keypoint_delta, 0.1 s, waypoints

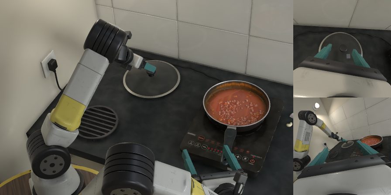R 92 1069 881, -24 7 97, 96 17 22, 110. L -100 1283 1536, 41 75 51, 78 0 -63, 80. Camera 2240, -5 69 72, 100 7 0

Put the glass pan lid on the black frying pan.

R500500500 L513526510490500509510500492
